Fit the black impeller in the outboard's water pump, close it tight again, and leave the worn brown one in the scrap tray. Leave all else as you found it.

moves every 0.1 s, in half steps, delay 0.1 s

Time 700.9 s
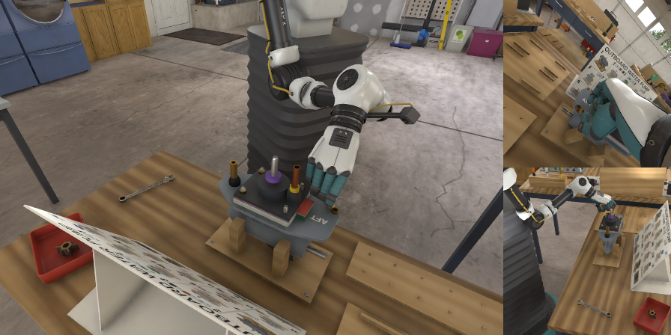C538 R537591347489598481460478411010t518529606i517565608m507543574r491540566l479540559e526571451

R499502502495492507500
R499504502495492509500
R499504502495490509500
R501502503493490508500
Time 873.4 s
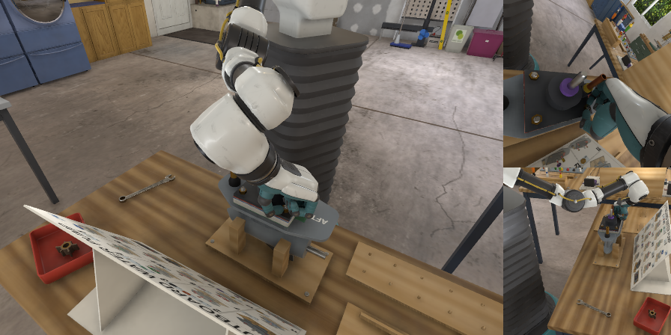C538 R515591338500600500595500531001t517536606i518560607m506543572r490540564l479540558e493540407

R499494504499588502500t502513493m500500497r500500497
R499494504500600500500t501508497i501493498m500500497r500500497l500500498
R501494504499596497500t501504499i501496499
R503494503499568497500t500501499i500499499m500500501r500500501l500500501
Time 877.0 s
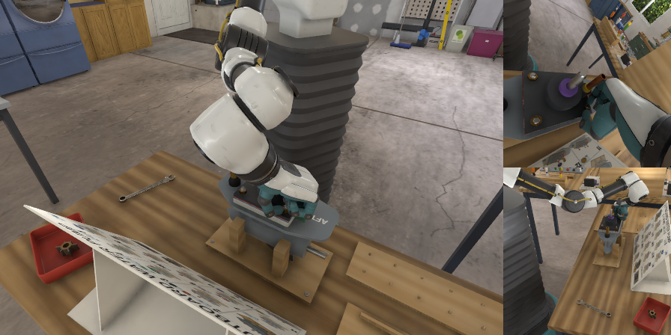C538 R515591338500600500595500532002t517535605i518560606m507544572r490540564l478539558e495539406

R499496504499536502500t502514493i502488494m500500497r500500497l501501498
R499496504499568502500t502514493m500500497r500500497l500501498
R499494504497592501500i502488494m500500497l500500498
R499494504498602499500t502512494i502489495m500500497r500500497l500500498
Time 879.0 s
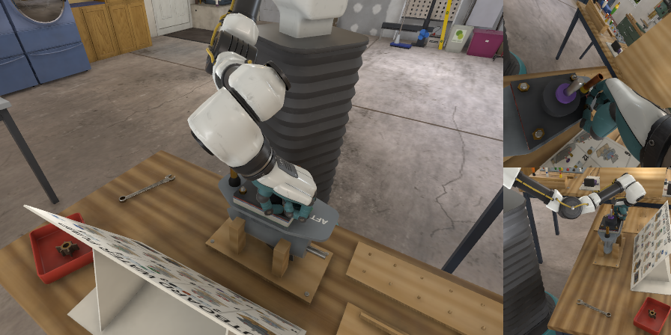C538 R515591338499600500600501496000t517536605i520558607m507544571r490540563l479540557e482548417

R501494504499574497500t501503499i500497499m500500501r500500501l500499500
R501494503499532497500t500498500i500501500l500499501
R502496501500476500500t500496500i500503500
R502498501499430502500i501502499l500500501
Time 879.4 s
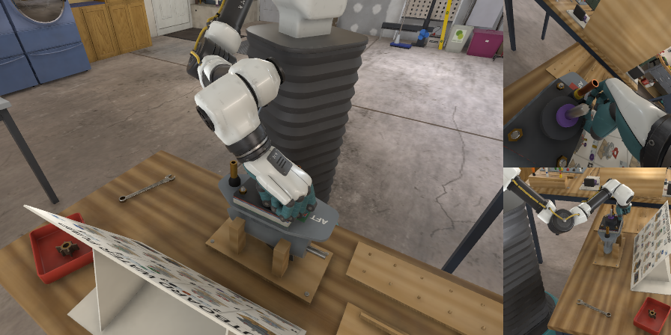C538 R515591338500600500591500458002t516535605i520560607m507544571r490540563l479539557e476550423

R504496499499406502500
R504496501500402500500t501500500i501500500
R505494504501412498500t501504501i498501501m499500503r500500503l500500502
R504494506501442498500i497501501
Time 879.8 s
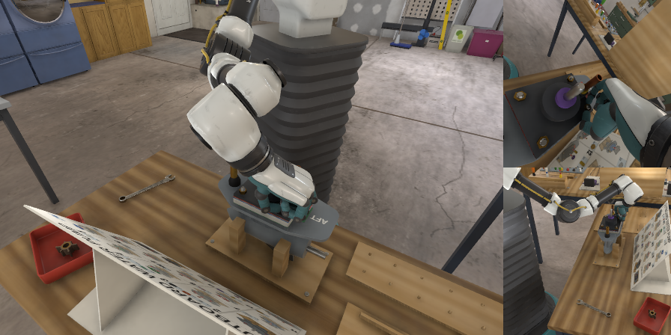C538 R515591338500600500599500514005t517533605i521562607m507544571r490540564l478539558e491542409

R502494505500472500500t500502501
Rt501503498i500496498r500500499l501500500
R501496504499512502500t501509495i501490496m500500497r500500497l501500498
R499498504497544501500t502513492i503487493
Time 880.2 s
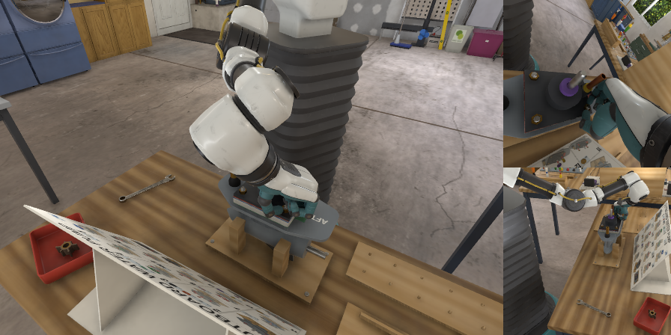C538 R515591338500600501595500532003t518535606i518561607m506543574r490540565l479539559e494539406

R499498504499574502500t501508495i501493496m501500497r500500497l501500497
R497498503500594500500t501507496i501494497m501500497r500500497
R498496506500604500500t501509495i501492496m500500497r500500497l501501498
R501496504498586499500t500505498i501496498m500500499r500500499l500500499
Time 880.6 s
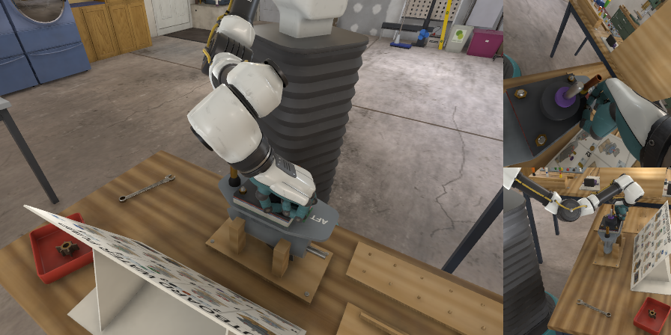C538 R515591338499600501599501485002t518535606i518560606m507543569r490540562l479539556e480549419

R501496504498550499500t500500501i501500500m500500502r500500502l500500501
R503496503499498497500t500497501i500502500r500500502
R504498501500448500500t501498501
R504498499500414500500
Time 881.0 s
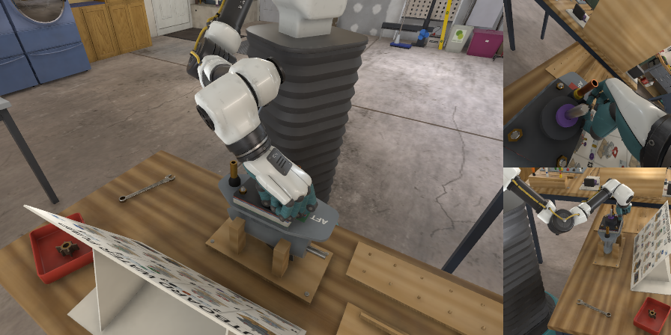C538 R515591338500600500593500463004t517533607i519562607m507543570r490540563l479539556e478550421

R504496499500402500500t500499499l500500501
R504496501500404500500
R505494504500432500500m500500501r500500501
R504494506500466500500t500499500m500500502l500500501
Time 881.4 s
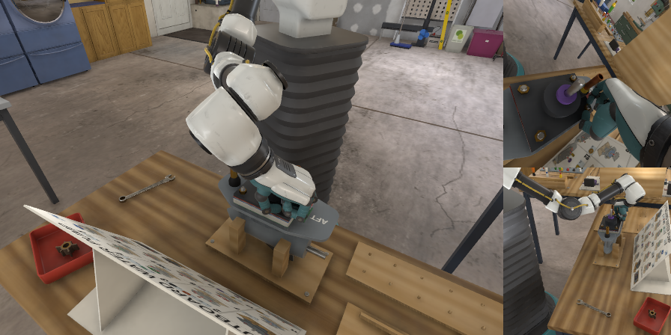C538 R515591338500600500597500522006t517532606i519562607m507543571r490540563l479539557e493540407

Ri499501501r500500502
R498496506t500499501l500500501
hold
Rm500500501
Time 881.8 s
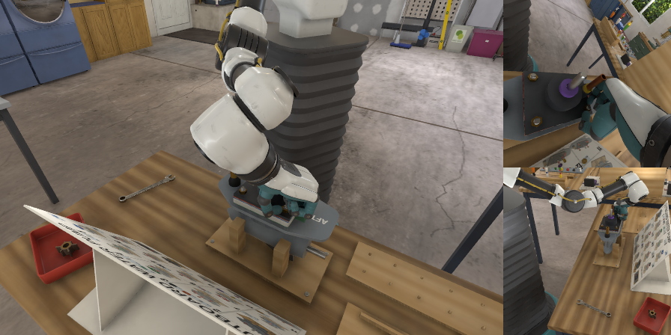C538 R515591338500600501595500530007t517532606i518563607m507543572r490540565l478539558e494540406

Rt500503500i500497500m500500502r500500501l501500501
R501496503500498500500t500505500i500495500
R501496503500496500500
Rt500498500i501495500
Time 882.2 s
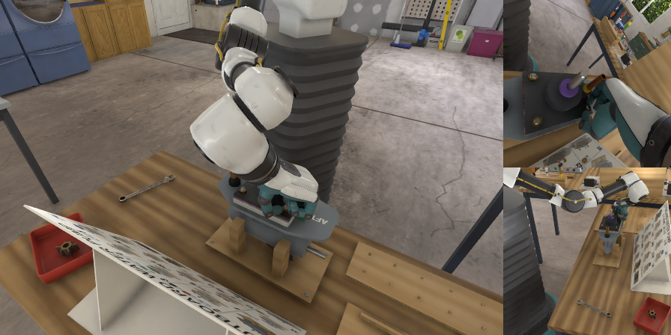C538 R515591338500600501595500531003t517534607i518560608m507543574r490540566l479539559e495539406

R501496504500502500500t501502498i501496498m500500499
R499498504499528502500t501509495i502492495m500500497r500500497l500500498
R497498503499562502500t501516491i502488491
R497496503497586501500t501514492m500500497r500500497l500500497
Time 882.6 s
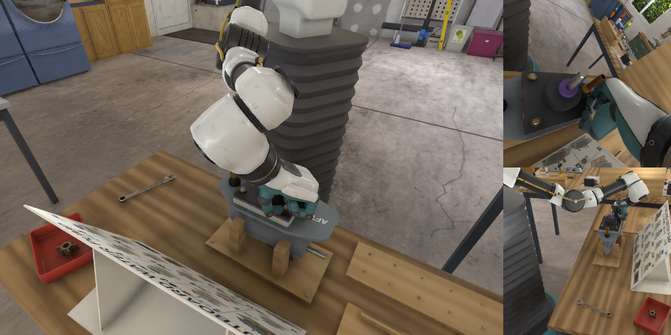C538 R515591338499600501598500522001t518535606i519558607m507543572r490540564l479539558e490543410

R497494503498600499500t502514493i503487494m500500497r500500497
R499494504498598499500t502509496i502491496m500500498r500500498
R499494502499568497500t501502499i501497499m500500501r500500501l500500501
R501496503498522499500t501498500i500501499m500500502
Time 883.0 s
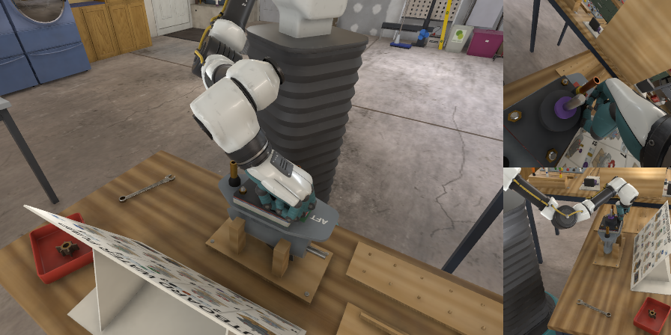C538 R515591338500600501595501468000t517536606i518558607m507543569r490540561l479539556e478550421

R502496501500466500500t500496500i499503499
R502496501499422502500t500497500
R502496501500402500500
R506496502500402500500t500501500
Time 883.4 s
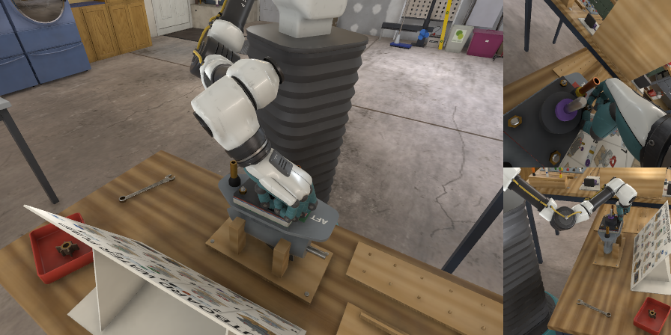C538 R515591338499600500599501486006t517532606i518562607m507543571r490540563l479539557e483547415

R505496504500418500500t501504501i500501501m499500503r500500503l500500503
R504494506500448500500
hold
Rt501503497i501495498r500501500l500500499
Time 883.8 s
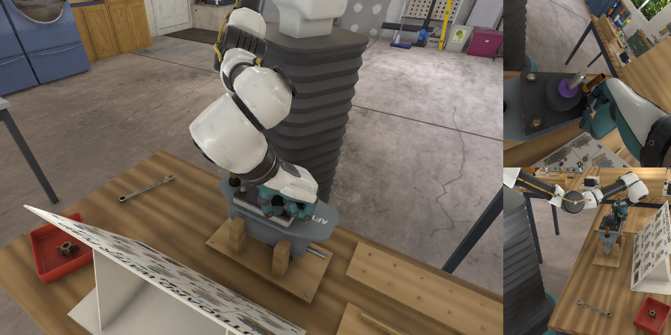C538 R515591338500600500595500532004t517534607i518563608m506543574r490540566l478539560e495539406

R499496504500518500500t501509494i501490495m500500497r500500497l500500497
R499498504500550500500t502514492i503486493l501500497
R499496504499578502500t502511494i502490495m500500497r500500497l501501497
R498496506500596500500t501512494i501489494m500500497r500500497
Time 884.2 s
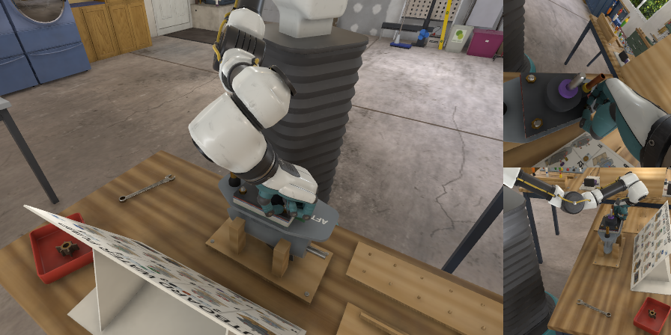C538 R515591338500600501599500514000t518536605i520559606m506543571r491540563l479539557e487545412

R501494504498604499500t502510495l500500498
R501494503498582499500t501505498i501496498m500500499r499500500l500499500
R502494501498544499500t500499500i502500500m500500502r500500502l500499501
R502494501498486499500t500497500i502502500
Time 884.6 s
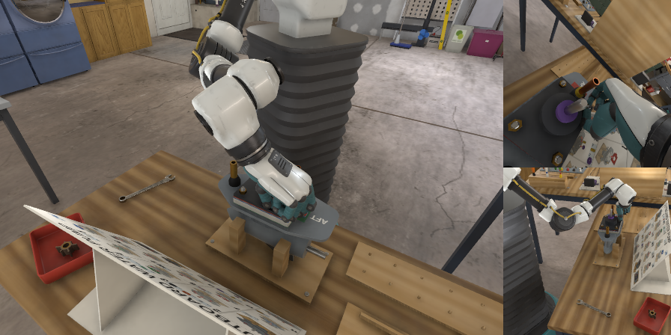C538 R514591338500600501591500458000t517536606i519560607m506543569r490540561l479540555e476551424

R504496501498436499500l500500501
R504496499500406500500i501501499
R504496499500400500500
R506496502500408500500t501504501i498501501m500500504r499500503l500500503
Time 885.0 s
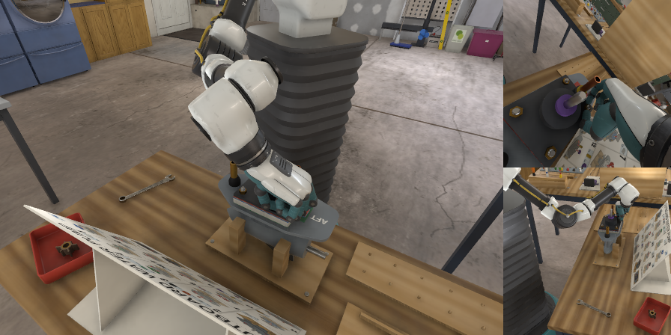C538 R515591338500600500600500496004t517534605i521562607m506543571r491540563l479539557e486545412

R504494506500436500500i497501501
R504494508500468500500t501501500i498498500m500500502
Rt501507495i501493496m500500498r500501498l501500499
R500498506499506502500t501513492i502488493m500500497r500500497l501500497
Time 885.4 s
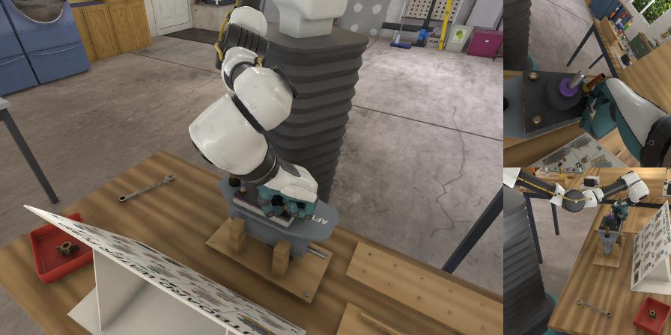C538 R515591338501600501595499532003t518534607i518562607m506543574r490540566l478539559e495539406

R499498504499538502500t502514492i502488494m500500497
R499496502499568502500t502515492m500500497r500500497l501500497
R499496504497592501500m500500497r500500497
R499496504498602499500i502488494m500500497l500500498
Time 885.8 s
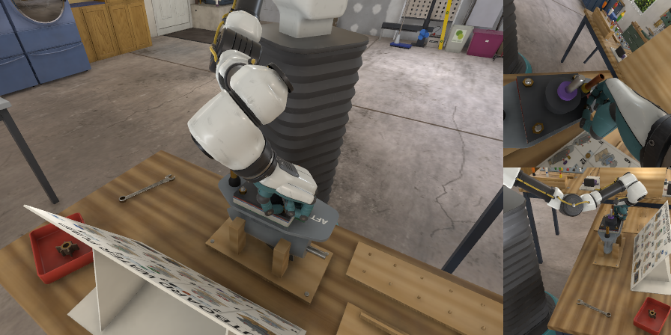C538 R515591338499600501600501506001t517535606i519560607m506543570r490540562l479539556e484546414

R501496504499594497500t501509495i501492496m500500499
R501496503501560498500t501501499i500498499m500500501r500500501l500500501
R501496503500510500500t501498500i500502500m500500502
R502498501499456502500t501497501
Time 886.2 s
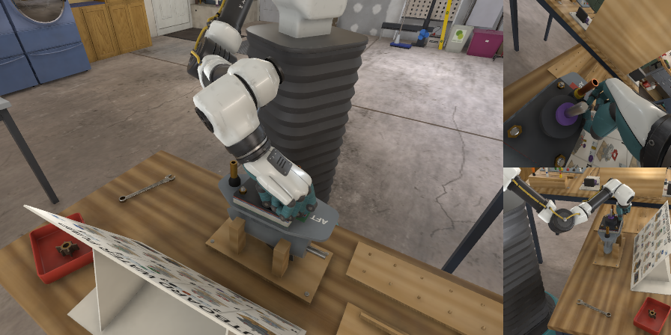C538 R515591338500600501590500456002t517535606i518561607m506543569r490540561l479539555e476551423

R504498501499416502500
R504498499500402500500t500499500
R504496501500402500500i500500501m500500503r500500503l500500502
R505496504500424500500t500505500i500496501m500500505r500500504l500500504
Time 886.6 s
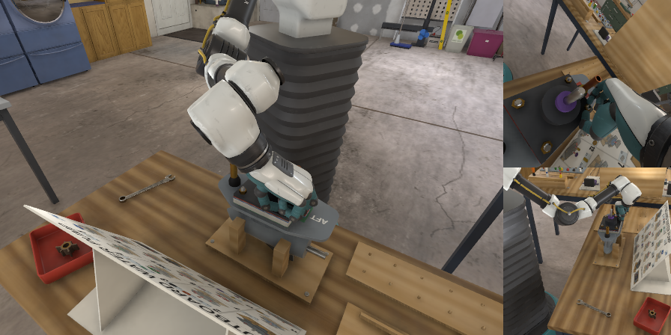C538 R515591338500600500600500505005t518533606i518563607m506543570r490540562l479539556e489543410

R504494506500456500500
R502496507500484500500t500502500i500495500
R500496506500498500500t500499499i500499500
R499498504500524500500t501505496i501494496m500500498r500501499l501500499
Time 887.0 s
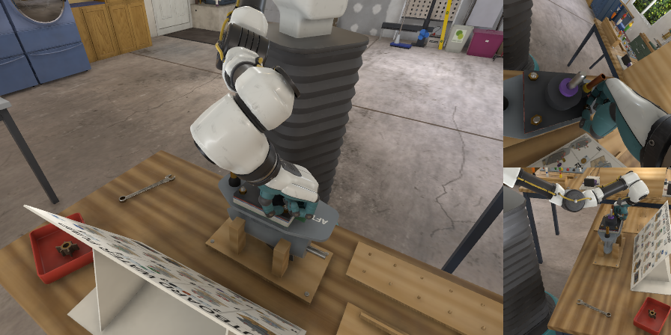C538 R515591338500600500595500532002t517534607i518559608m506543574r490540566l478539559e495539406

R497498501499556502500t501512493i502489493m500500497r500500497l501500497
R497496503499582502500t502515492i503487492m500500497
R497496503498598499500m500500497r500500497l500500497
R497496503498602499500t501512494i502489494
